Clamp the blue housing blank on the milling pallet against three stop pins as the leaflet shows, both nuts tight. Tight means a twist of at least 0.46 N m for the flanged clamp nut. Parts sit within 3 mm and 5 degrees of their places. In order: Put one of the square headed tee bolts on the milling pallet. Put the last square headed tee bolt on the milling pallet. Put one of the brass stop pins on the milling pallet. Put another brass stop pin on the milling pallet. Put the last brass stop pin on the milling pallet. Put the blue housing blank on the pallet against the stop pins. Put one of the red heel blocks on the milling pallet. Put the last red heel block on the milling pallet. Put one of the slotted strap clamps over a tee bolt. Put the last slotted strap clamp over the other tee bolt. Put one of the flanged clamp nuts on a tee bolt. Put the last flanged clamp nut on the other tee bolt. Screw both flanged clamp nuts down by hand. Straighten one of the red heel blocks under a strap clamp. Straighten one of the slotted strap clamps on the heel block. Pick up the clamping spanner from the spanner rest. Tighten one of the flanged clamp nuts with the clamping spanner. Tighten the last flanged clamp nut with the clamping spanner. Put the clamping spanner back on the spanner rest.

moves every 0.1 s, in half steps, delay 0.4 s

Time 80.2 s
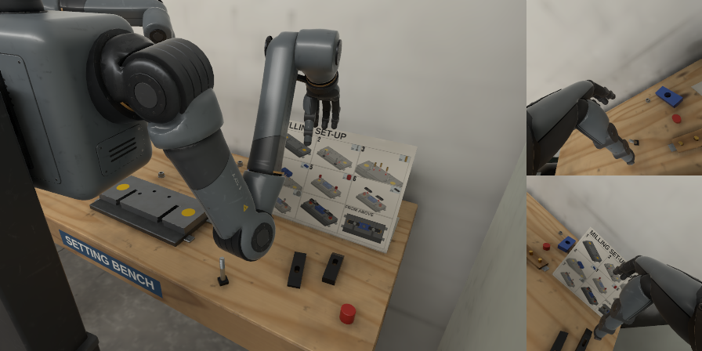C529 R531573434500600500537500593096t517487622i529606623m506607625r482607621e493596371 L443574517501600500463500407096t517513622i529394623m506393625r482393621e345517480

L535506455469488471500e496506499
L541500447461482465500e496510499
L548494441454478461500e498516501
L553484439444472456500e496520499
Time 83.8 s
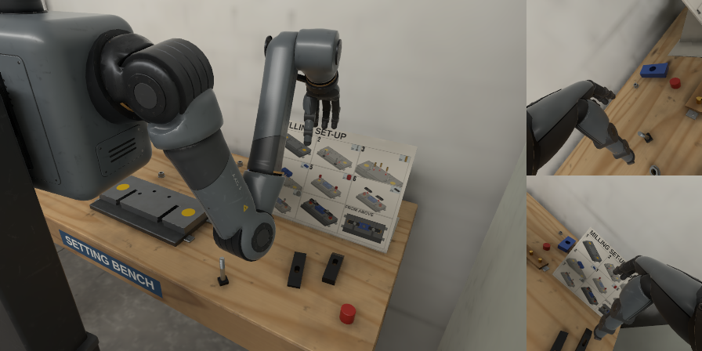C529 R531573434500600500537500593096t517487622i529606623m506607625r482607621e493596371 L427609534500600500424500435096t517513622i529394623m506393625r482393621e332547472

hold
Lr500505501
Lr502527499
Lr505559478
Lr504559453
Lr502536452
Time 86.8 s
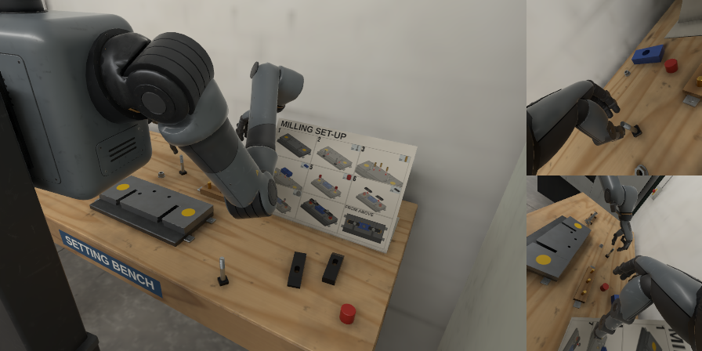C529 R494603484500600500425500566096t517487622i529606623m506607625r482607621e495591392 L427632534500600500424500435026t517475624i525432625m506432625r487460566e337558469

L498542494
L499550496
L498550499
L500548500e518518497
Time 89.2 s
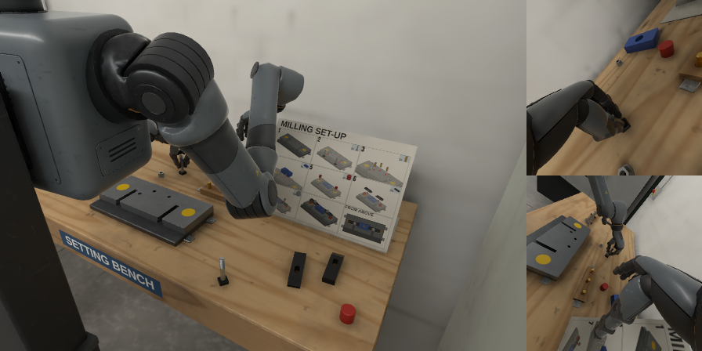C529 R494603484500600500425500567096t517487622i529606623m506607625r482607621e495591392 L427647533500600500424500435003t516465623i524446625m506445624r487460566e342565467

L453458438500490500500t503481493m500509495r500500497
L435470417500486500500t504478491i499514494m500511494r500500497
L431476411500484500500t504476490i499515494m500512494
L431482409498484501500t504474489r500499497
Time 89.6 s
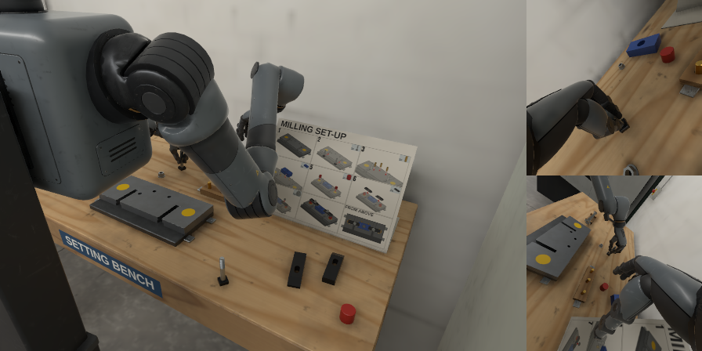C529 R495603484500600500425500567096t517487622i529606623m506607625r482607621e495591392 L425640531500600500425501434001t516463624i524446625m506444624r487460562e336562467

L433484411498484501500e425474440
L433486411500484500500t504475489m500512493e431468439
L433486411500484500500r500499499e437462439
L433488409498484501500
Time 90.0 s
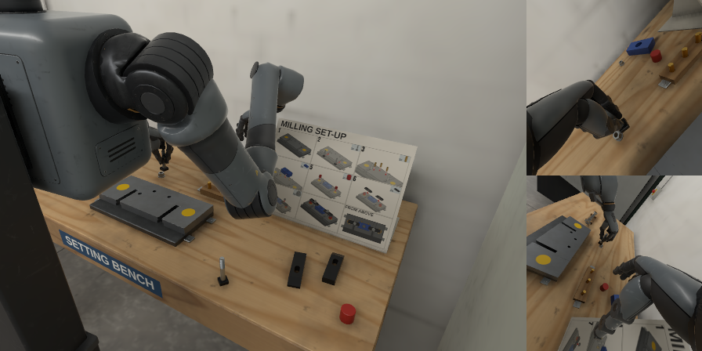C529 R494603484500600500425500566096t517487622i529606623m506607625r482607621e495591392 L411634513500600501433501426001t516462623i524446625m506444624r487460559e318559455

L431492409498486501500
L440502419498490501500
L450514433
L470520459
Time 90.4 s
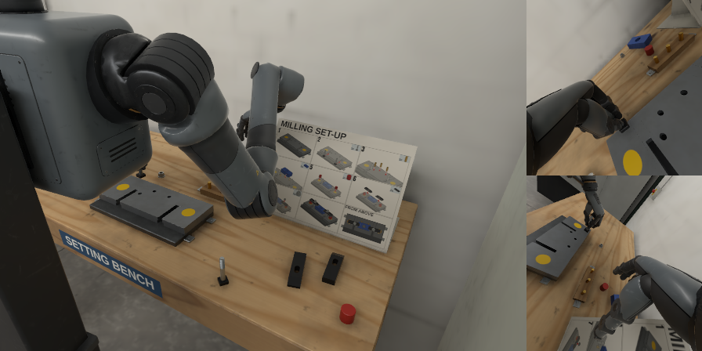C529 R494603484500600500425500567096t517487622i529606623m506607625r482607621e495591392 L396631493500600501442501418000t516462623i524446625m506444624r487458557e303551441

L487520485
L498514499
L500506500
hold
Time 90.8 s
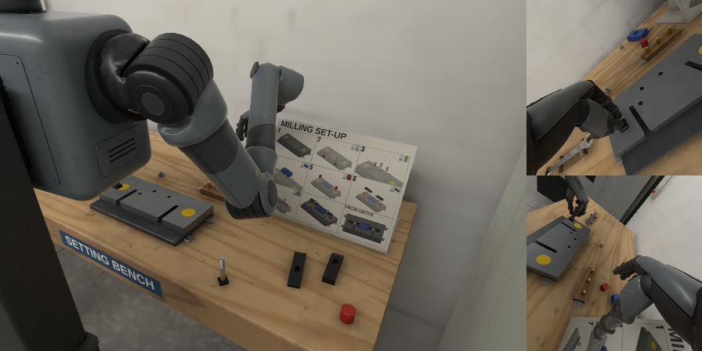C529 R494603484500600500425500567096t517487622i529606623m506607625r482607621e495591392 L386632479500600500446501416000t516462623i524446625m506444624r487458557e297544430

hold
L502500479499500498500
L505502457501502496500
L507506442500504494500
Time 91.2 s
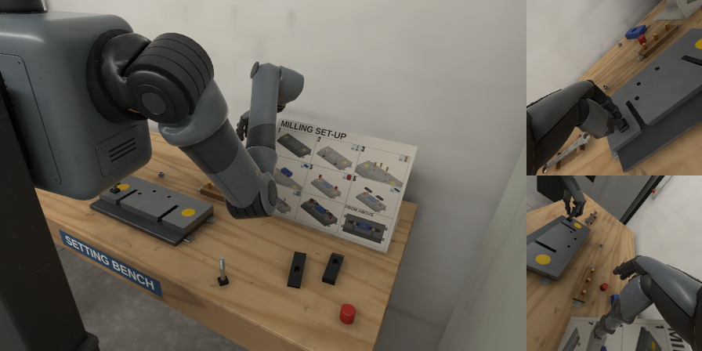C529 R494603484500600500425500567096t517487622i529606623m506607625r482607621e495591392 L385634479500600500446500416000t516462623i524446625m506444624r487458557e297545430

L507512438498504494500e494506473
L506524455498502494500
L503536481
L501536498
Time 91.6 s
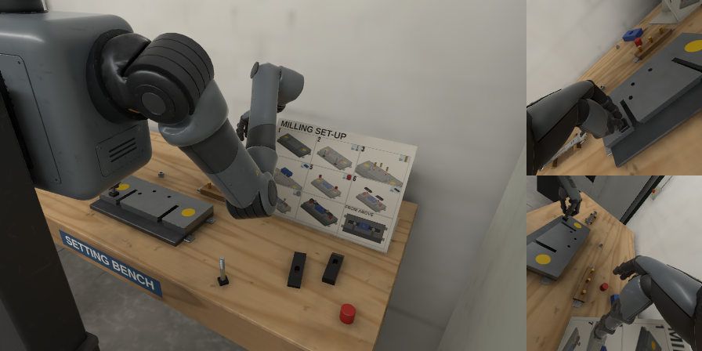C529 R495603484500600500425500567096t517487622i529606623m506607625r482607621e495591392 L386635471503600500445502417000t516462623i524446625m506444624r487458557e296546425

L501524502502502499500
L503512503507502496500
L501504504510500493500t505477490m500514492r500499499
Lt504479491i500506497m500517491
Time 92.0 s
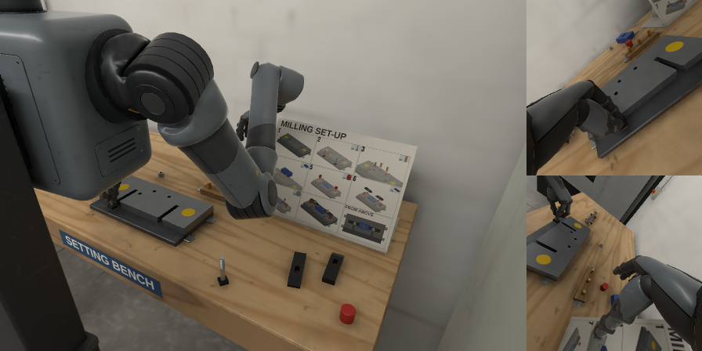C529 R494603484500600500425500567096t517487622i529606623m506607625r482607621e495591392 L387641465506600500444503417000t516462623i524446625m506444624r487458557e296551421

L500500500504500499500
hold
hold
hold
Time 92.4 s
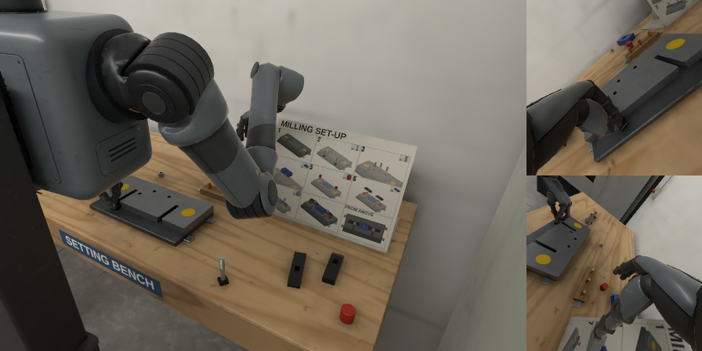C529 R494603484500600500425500567096t517487622i529606623m506607625r482607621e495591392 L388643466509599505444509418000t517460623i524452624m506442625r486457556e296554417

hold
L498498499496500501500
L497498497495498504500
L498500499
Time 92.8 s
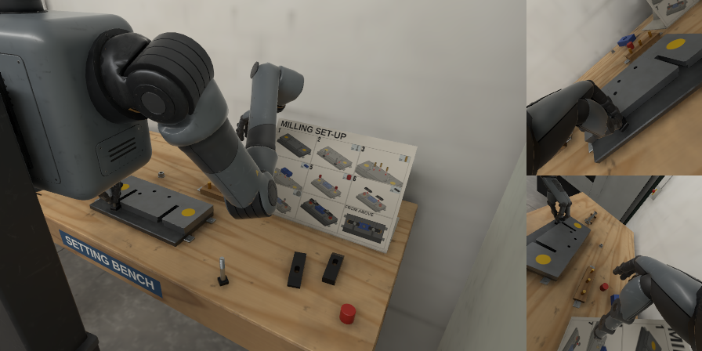C529 R494603484500600500425500567096t517487622i529606623m506607625r482607621e495591392 L388643467509599506444510418000t517460623i524451624m506442625r486457556e296555416

L500502500
L501502502501500498500
L502502501505500496500
hold
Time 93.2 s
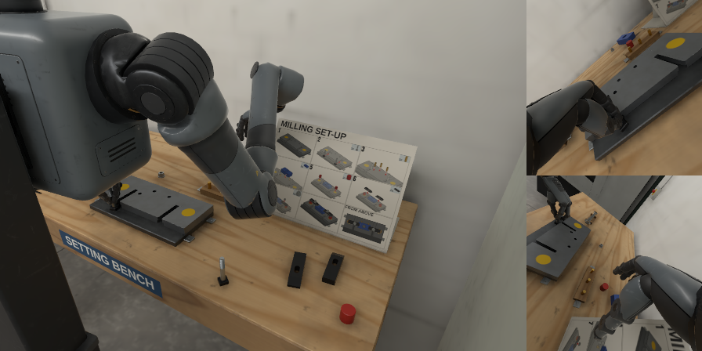C529 R494603484500600500425500567096t517487622i529606623m506607625r482607621e495591392 L387643466507600504444507417000t517460623i524451624m506442625r486457556e296554418

hold
hold
L501500504502500499500
L502500508504500499500
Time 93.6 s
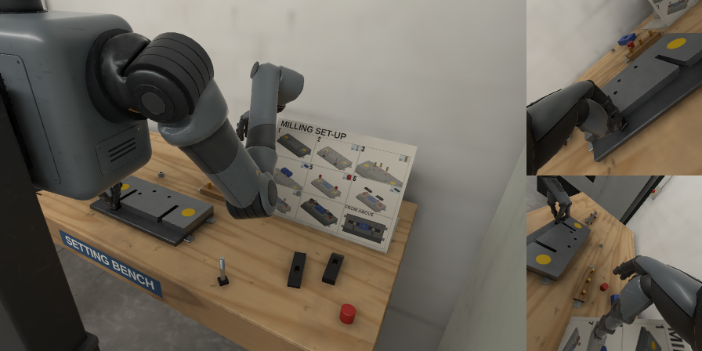C529 R494603484500600500425500567096t517487622i529606623m506607625r482607621e495591392 L388643466509599506445510417000t517460623i524451624m506442625r486457556e296555416

L505500509
L507500509501500498500
L507500510i499507497m500518490
L508500512502502499500
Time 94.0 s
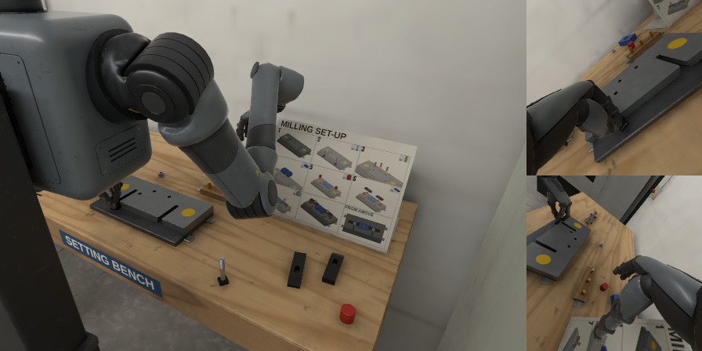C529 R494603484500600500425500567096t517487622i529606623m506607625r482607621e495591392 L388643467509599507445511417000t517460623i524451624m506442625r486457556e297556415

L505502511502502499500
hold
L502502508502500499500
hold
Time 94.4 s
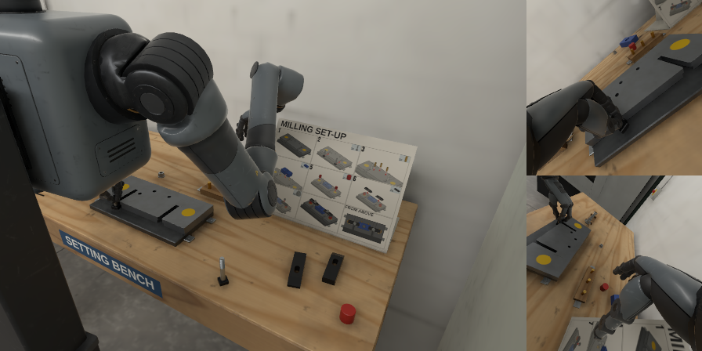C529 R494603483500600500425500566096t517487622i529606623m506607625r482607621e495591392 L389643469510599508445512418000t518460623i524451624m506443625r486457556e297557416

hold
L501500504498500501500t502478490i500506497
L498500499495500504500
L497500497493502504500
L496500493493502504500
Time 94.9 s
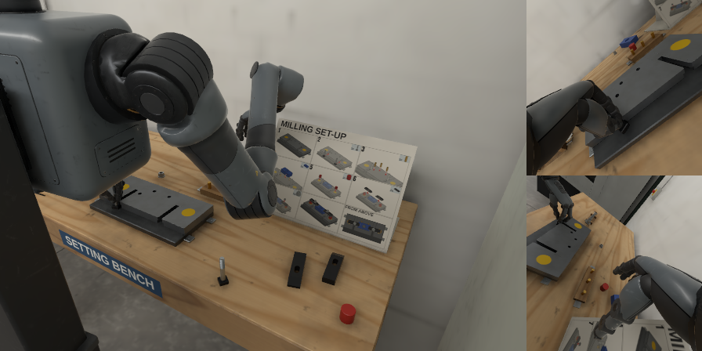C529 R494603483500600500425500566096t517487622i529606623m506607625r482607621e495591392 L389643469510599508445512418000t518460623i524451624m506443625r486457556e297557416

L495500489493500504500t502480491
L495498489492500502500
L496498493496500501500e499488513
hold
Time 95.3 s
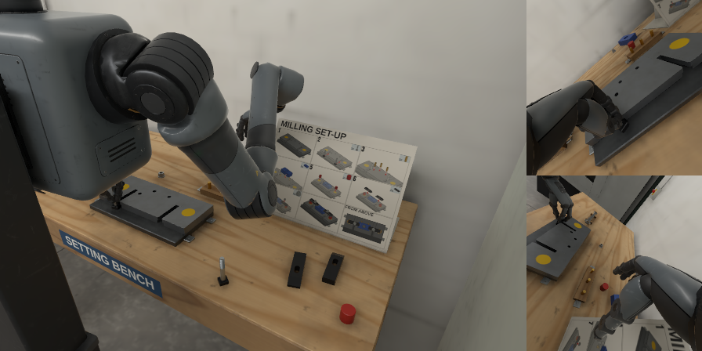C529 R495603484500600500425500567096t517487622i529606623m506607625r482607621e495591392 L388643468508600504444508417000t517460622i524450624m506442625r486457556e297554419

L500500500
hold
Lt502485494i500504499m500514492
Lt501495499i500501500m500505498
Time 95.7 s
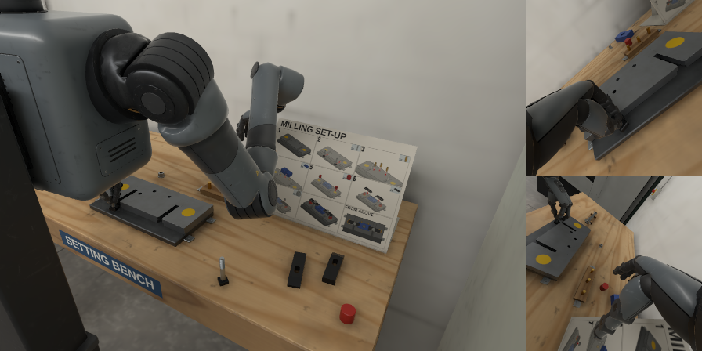C529 R494603484500600500425500567096t517487622i529606623m506607625r482607621e495590392 L387643466506600500444504417000t517460622i524450624m506442625r486457556e296552421

Lt500501500i500499500m500499500
Lt500501500i500498500m500499500
Lt500501500i500497500m500499500
Lt501502500i500496500m500499499
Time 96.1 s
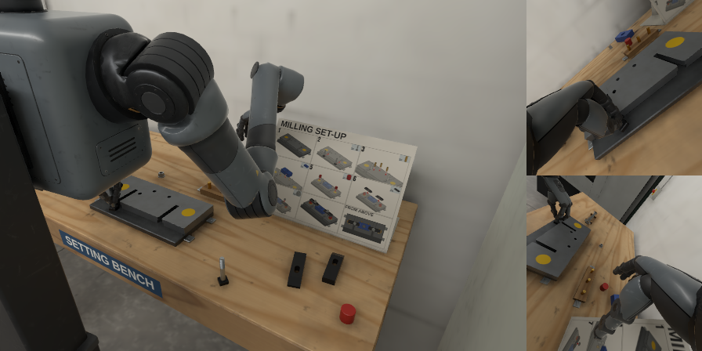C529 R494603484500600500425500567096t517487622i529606623m506607625r482607621e495591392 L387643466506600500444504417000t517460623i524451624m506441625r486457556e296552421

Lt501506500i501490501m500497499r500501502
Lt501510500i502482501m500492498r500501505
Li502480501m500493498r500501506
L500500500t500506501i502482500m500496498r500501505
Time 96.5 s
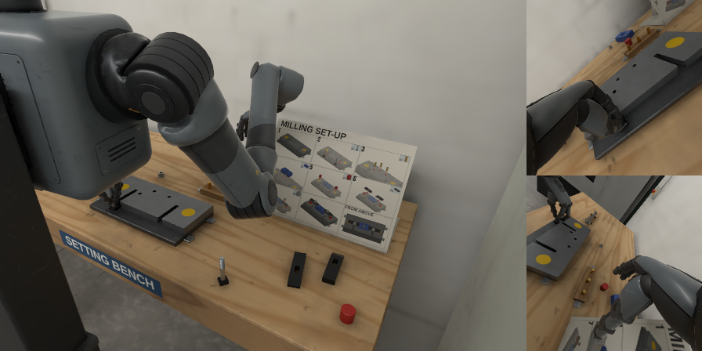C529 R494603484500600500425500567096t517487622i529606623m506607625r482607621e495591392 L387643466506600500444504417002t516462623i524449623m506437626r486457556e296552421

Li500495501m500501500r500501505
Li500503501m500503501r500501504
Lt500501500r500501503
Li500504500m500502500
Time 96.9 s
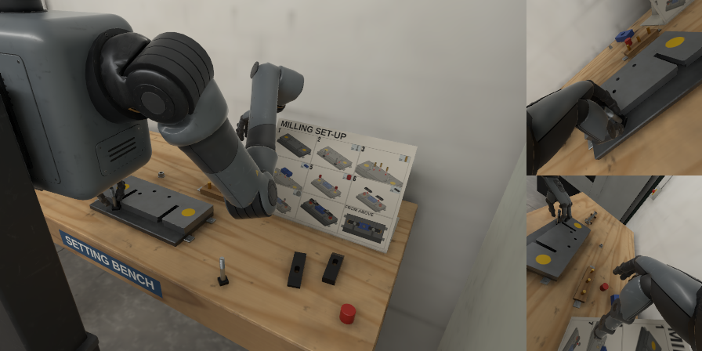C529 R494603484500600500425500567096t517487622i529606623m506607625r482607621e495591392 L387643466506600500444504417026t517472623i526429624m506429624r487458562e296552421

Lr500500501
hold
hold
Lt500495500i499506500m500505500
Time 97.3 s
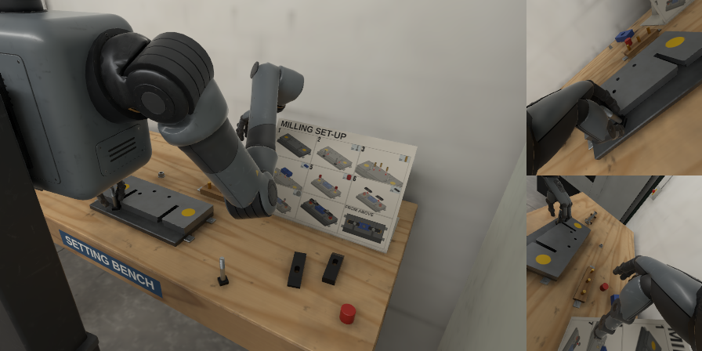C529 R494603484500600500425500567096t517487622i529606623m506607625r482607621e495591392 L387643466506600500444504417025t517473624i525432625m506432625r487460566e296552421

hold
Lt500495500i499506500m500505500
Lt500495500i499506500m500505500
Lt500496500i499506500m500505500
Lt500496500i499507500m500505500
Lt500495500i499507499m500505500
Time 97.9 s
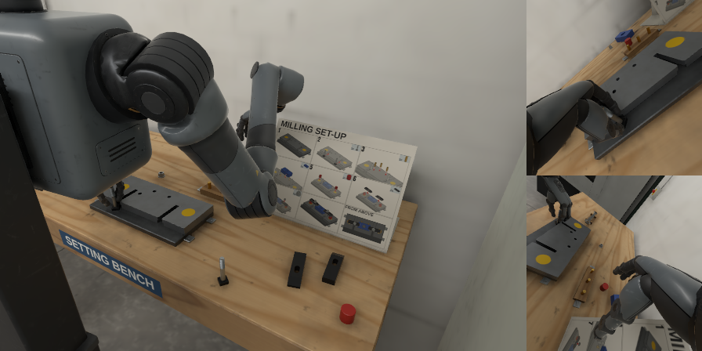C529 R494603484500600500425500567096t517487622i529606623m506607625r482607621e495591392 L387643466506600500444504417015t517469624i525438625m506437625r487460566e296552421

Lt500495500i500504499m500505500
Lt501495499i500504499m500502499
Lt502486494i499508497m500506496r500500498
Lt503477490i499512495m500510494r500500497
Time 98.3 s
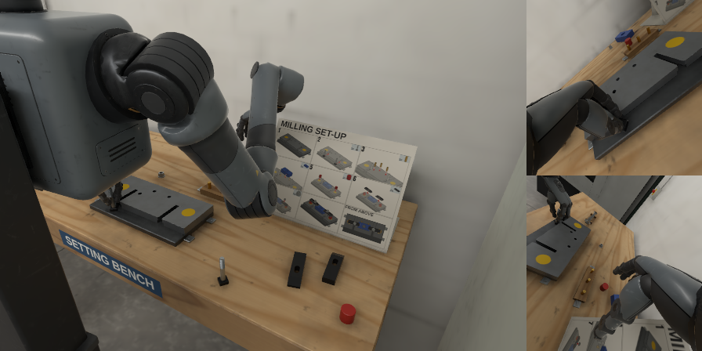C529 R494603484500600500425500567096t517487622i529606623m506607625r482607621e495591392 L387643466506600500444504417005t517465624i524445625m506443625r487460566e296552421

Lt502482493i499510496m500508496
Lm500509496r500500497
Lr500500497
hold
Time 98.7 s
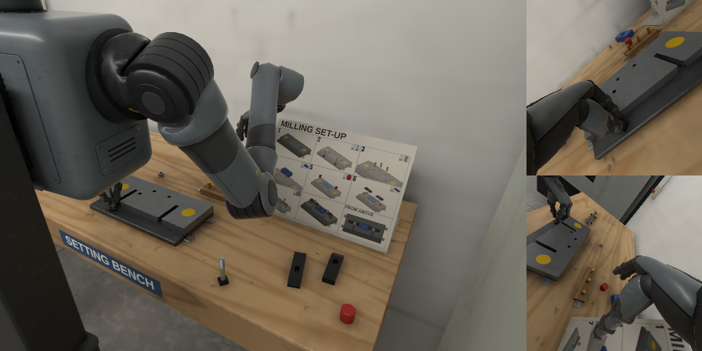C529 R494603484500600500425500567096t517487622i529606623m506607625r482607621e495591392 L387643466506600500444504417001t517462623i524447625m506444624r487460565e296552421

Lr500500497
hold
L499500498
L501500496501498502500r500499498
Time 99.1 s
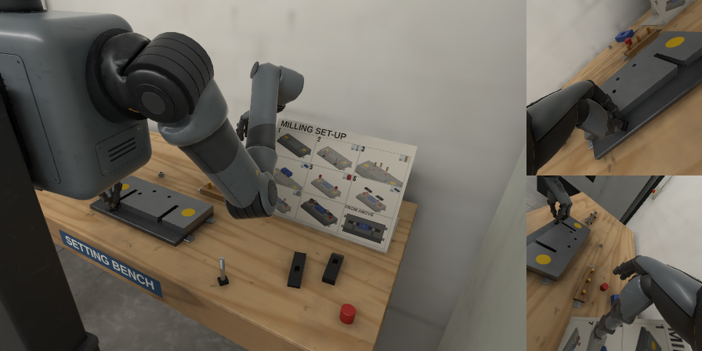C529 R494603484500600500425500567096t517487622i529606623m506607625r482607621e495591392 L387643466506600500444504417000t517462623i524447624m506444624r487460561e296552421

L503500495506498500500
L504500499511500495500
L502502499509500495500r500499498
L500500500505500496500
hold
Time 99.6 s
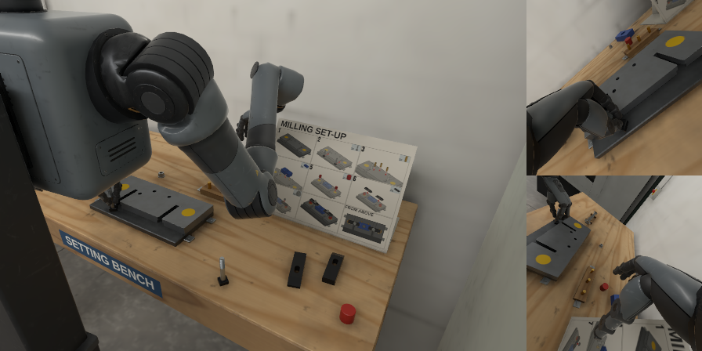C529 R494603484500600500425500567096t517487622i529606623m506607625r482607621e495591392 L388643466505600502445505417000t517462623i524447624m506444624r487459558e296554419

hold
hold
L499498498497500503500
L497498497495500504500
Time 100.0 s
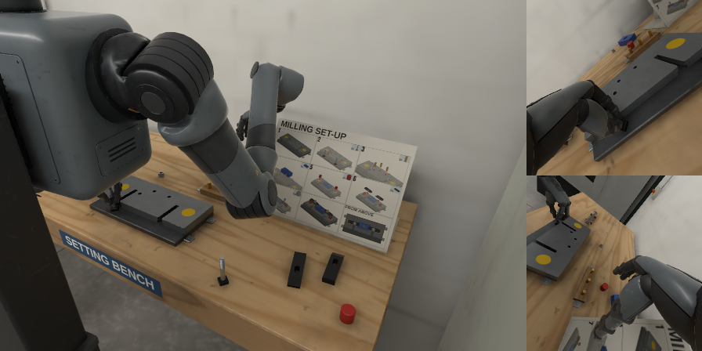C529 R494603484500600500425500567096t517487622i529606623m506607625r482607621e495591392 L388643466508599507445511417000t517462623i524447624m506443624r486458556e296555416

hold
L500500500
L502502501503500497500
L501500502505500496500
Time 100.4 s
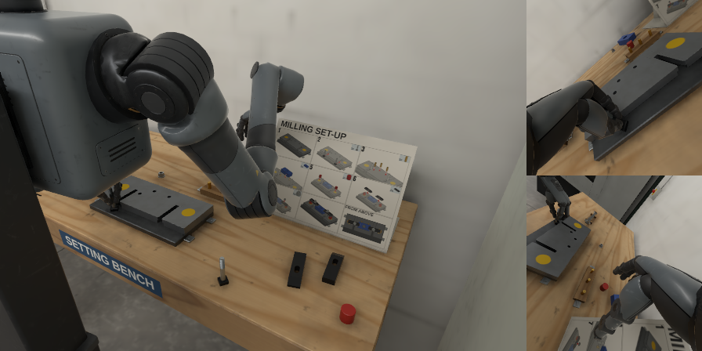C529 R494603484500600500425500567096t517487622i529606623m506607625r482607621e495591392 L388643465507600505445508417000t517462623i524447624m506443624r486458556e296554417

L500500500503500497500
Lm500510495r500499500
Lt501484494
hold
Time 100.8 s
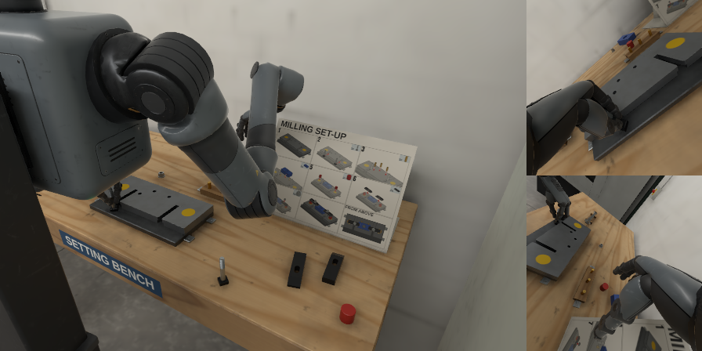C529 R494603484500600500425500567096t517487622i529606623m506607625r482607621e495591392 L388643466508599507445510417000t517462623i524447624m506444624r486458556e296555416

hold
L503500503
L504500507
L505500509
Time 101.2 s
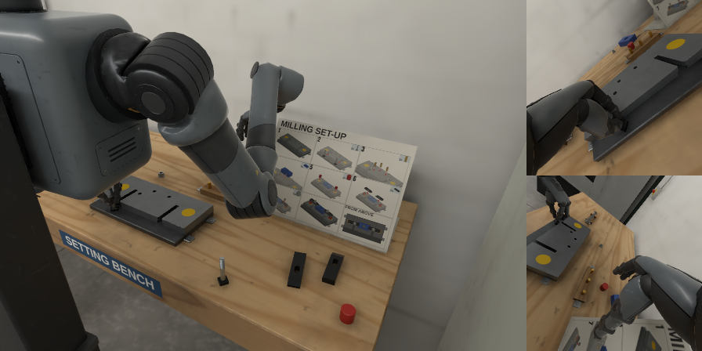C529 R494603484500600500425500567096t517487622i529606623m506607625r482607621e495591392 L388643466509599507445511417000t517462623i524447624m506443624r486457556e296555415

L507500509502500499500
L507500509
L505500509502500499500
L504500505
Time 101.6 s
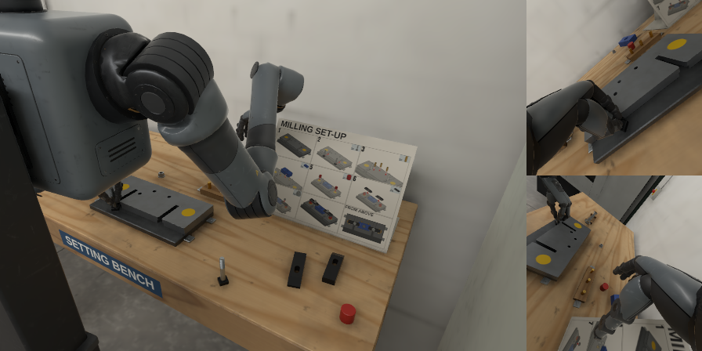C529 R494603484500600500425500567096t517487622i529606623m506607625r482607621e495591392 L389643467509599507445511417000t516462623i524447624m506444624r486457556e297556416

hold
Lt502484494
Li499507498
L503500503t503481493i499508497m500512494
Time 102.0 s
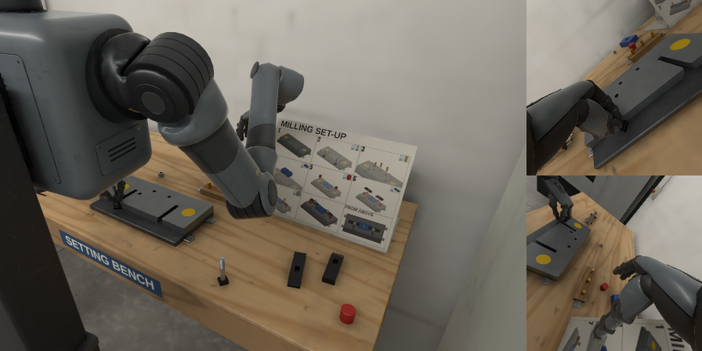C529 R494603484500600500425500567096t517487622i529606623m506607625r482607621e495591392 L389643469509599508445512417000t516462623i524448624m506443624r486457556e297557417

L505500511502500499500t503479491i499509496m500513493
L510500520t503476490i499511496m500514493
L517500531504500499500i499509496m500512493
L525500543t504474489i499507497m500511494
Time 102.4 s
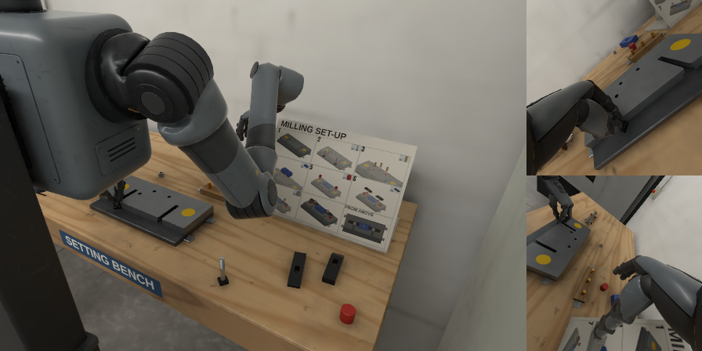C529 R494603484500600500425500567096t517487622i529606623m506607625r482607621e495591392 L390643469509599508445512417000t516462623i524448625m506444624r486457556e297557417

L530500554i499508496m500508496
R507506509 L532500564
L534502569506502498500t504461487m500502499e520522534
L529504573e520518536
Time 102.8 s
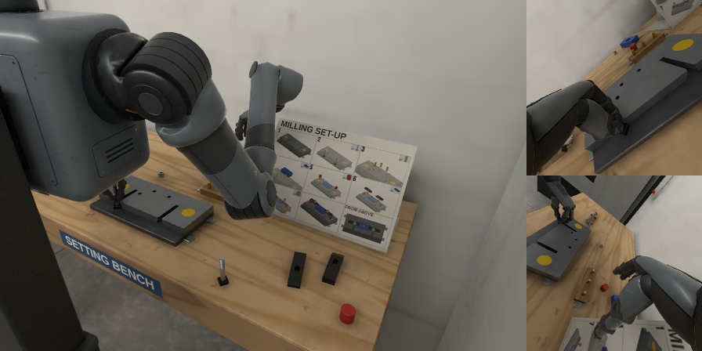C529 R493602483500600501425500566096t517487622i529606623m506607625r482607621e495590392 L391643471510599509445513417001t516470625i523455622m506450622r486457556e299559419

L515504539494500502500i499508496m500501500
R493496498 L501498510489500505500
R492494494 L495496495493500504500i499511495
L496496495
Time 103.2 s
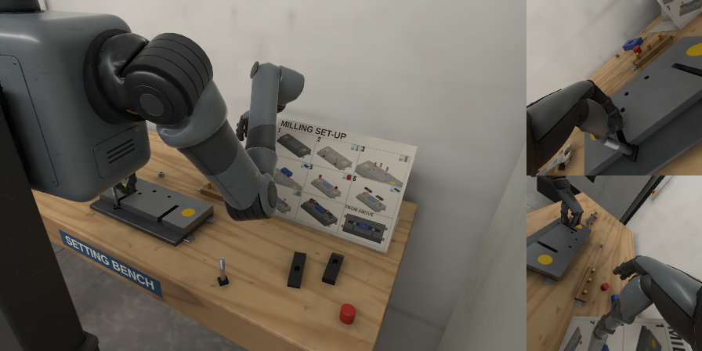C529 R496603484500600500426500567096t517487622i529606623m506607625r482607621e495591392 L398643482510599511444514418000t517460623i524451623m506454619r486457556e303563426

hold
L503502503t502482493i499509497m500500501r500499499
R501502502 Lt501491497i500504499m500496502r500499498
R501500498 L502500499t500499499i500500501m500493503r500499498
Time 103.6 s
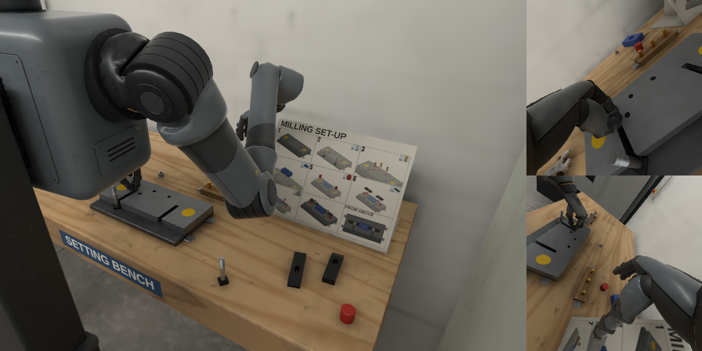C529 R494602483500600500425500567096t517487622i529606623m506607625r482607621e495590392 L398643483508600505444508417000t517459622i524450623m506454620r486457556e304561431

Lt500500499i500499500m500494503r500501501
Lr500501503
R500500500 Li500501499r500502504
Li500497500r500501504
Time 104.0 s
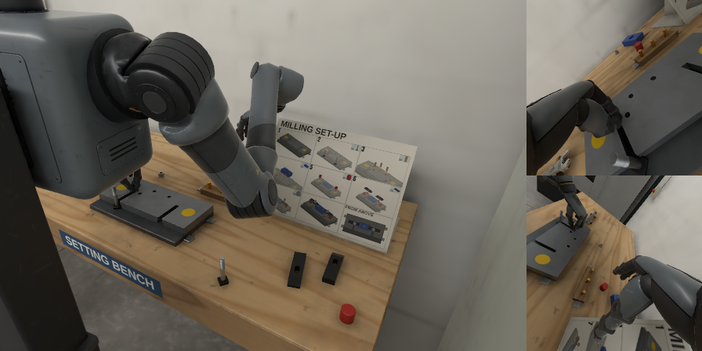C529 R494603484500600500425500567096t517487622i529606623m506607625r482607621e495590392 L398643484508600505445508417000t517460623i524449625m506452621r486456555e304562431

L501482502t501500500i500495501m500497501r500501503
L500456500t500506501i501487502m500491501r500501505
L500434500500496500500t500512501i502482502m500487501r500501506
L499424496500490500500i502482501m500488500
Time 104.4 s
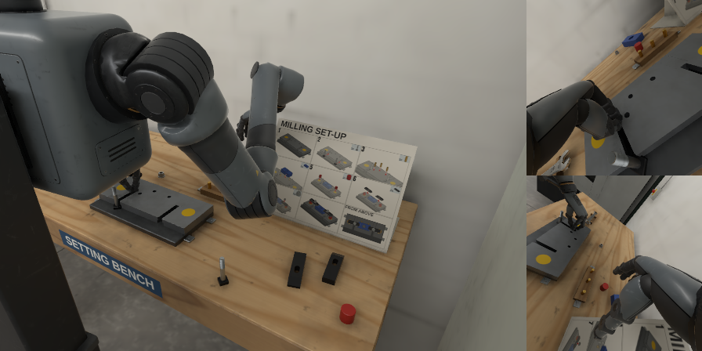C529 R495603484500600500425500567096t517487622i529606623m506607625r482607621e495590392 L398643483508600505445508417000t516462623i524451624m506448624r487458559e304562431

R502500499 L491446484499472502500i501490498m500493500r500501503
L482478472495452505500e501520481
L478498465495442504500r500500501e513546471
L480502464495440504500t501500500e517558466
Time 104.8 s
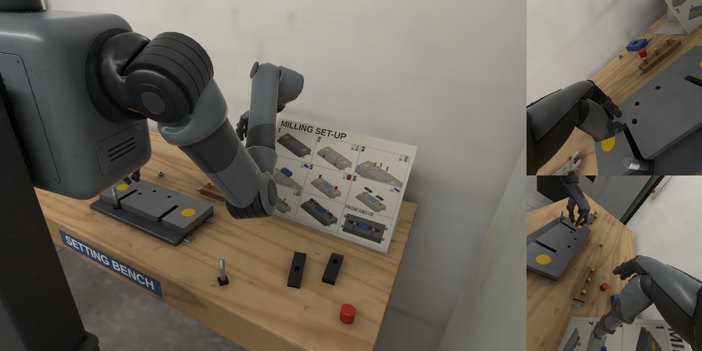C529 R494603484500600500425500567096t517487622i529606623m506607625r482607621e495590392 L398630483508600505447509415019t516471624i525436627m506436625r487459565e301554433

L479504462495440504500e523564464
L479504462495440504500i500501500e527562463
L483502469495450504500
L487502477496462501500
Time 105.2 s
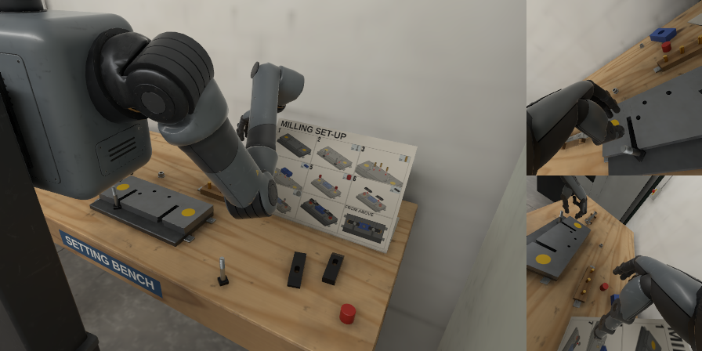C529 R495603484500600500425500567096t517487622i529606623m506607625r482607621e495590392 L394627477503600504484504401024t516474623i525432625m506433624r487460567e302562427

L492504488498478501500
L497502497
hold
L500500500
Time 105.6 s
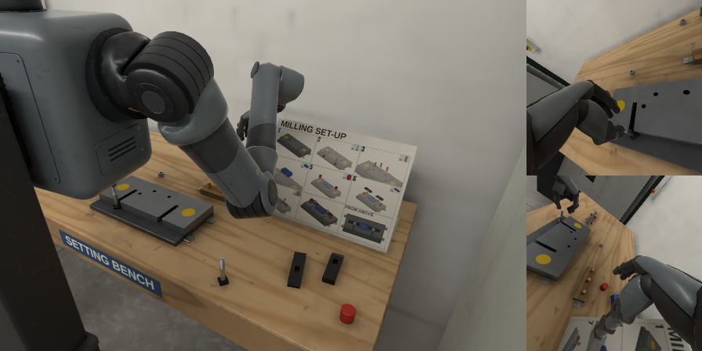C529 R495603484500600500425500567096t517487622i529606623m506607625r482607621e495590392 L390628470502600501521500402024t517474623i525433625m506433624r487460567e307572420

hold
L500516500500502500500
L498534501499504502500
L496544501
L498548501
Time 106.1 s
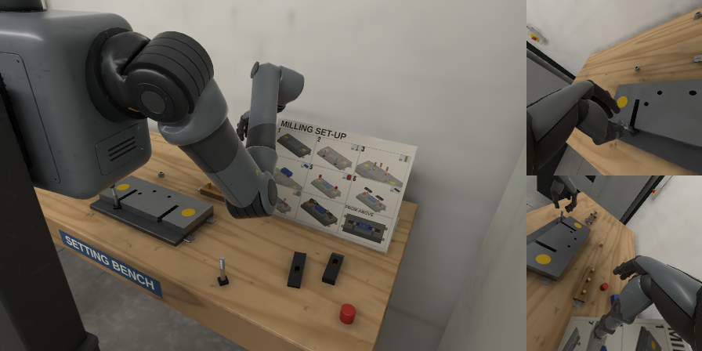C529 R495603484500600500425500567096t517487622i529606623m506607625r482607621e495590392 L389628470501600500524500403024t517474623i525433625m506433624r487460567e308573419

L500546500e504506501
L500540500
L500526500
hold
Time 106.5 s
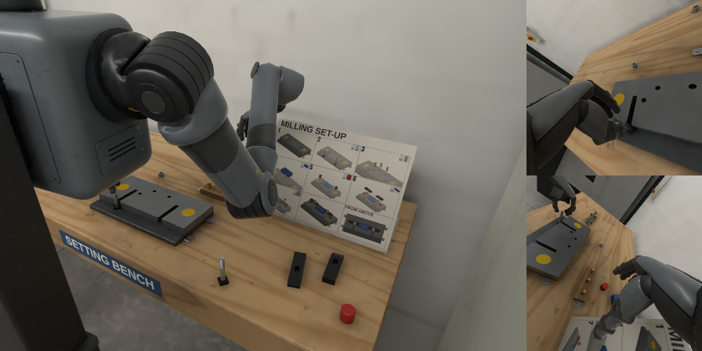C529 R495603484500600500425500567096t517487622i529606623m506607625r482607621e495590392 L389635470500600500523500403024t517474623i525433625m506433624r487460567e309575419

hold
hold
Lt500496500i500505500m500504500
Lt500495500i499506500m500505500
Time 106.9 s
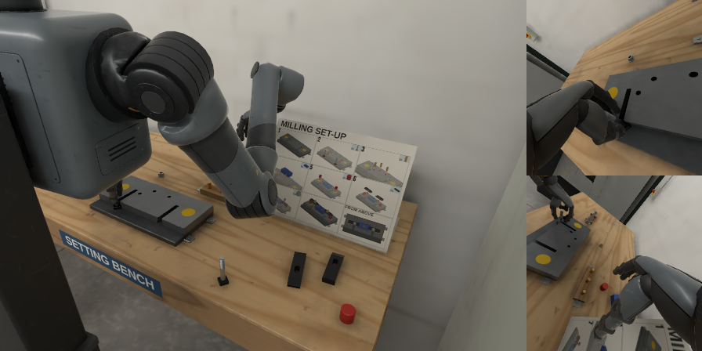C529 R495603484500600500425500567096t517487622i529606623m506607625r482607621e495590392 L389643470500600500523500403024t517474623i525433625m506433624r487460567e310576419

Li499506500m500505500
Lt500496500i499506500m500505500
Lt500496500i499506500m500505500
Lt500496500i499506499m500505500
Lt500496500i499507499m500505500
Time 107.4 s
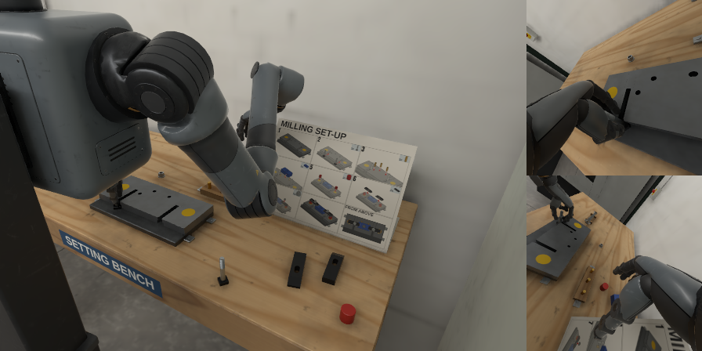C529 R495603484500600500425500567096t517487622i529606623m506607625r482607621e495590392 L389642470500600500523500403016t517470624i525438625m506437625r487460567e310576419

Lt500501500i500502500m500505500
Lm500505500
Lt501491497i500505498m500503498
Lt502481494i499509496m500505496r500500497
